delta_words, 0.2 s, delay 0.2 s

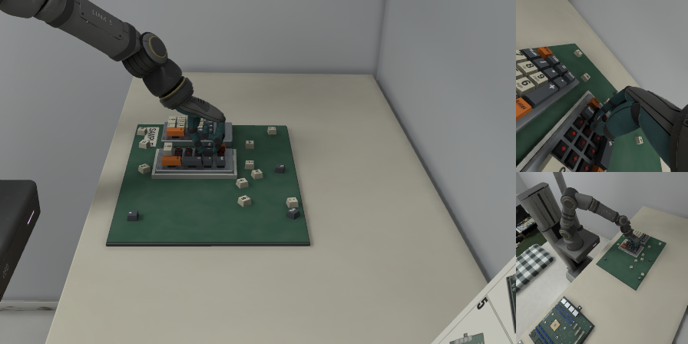R -78 568 1122, 1 100 0, 100 -1 6, 3, tips 12 29 104, 13 52 105, 6 38 53. Base. Camera 607, 1 48 88, 100 -3 0

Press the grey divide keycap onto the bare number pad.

R up 13 away 1 tipaway 0 open 4t500496500i500503500m500500500 B500500500
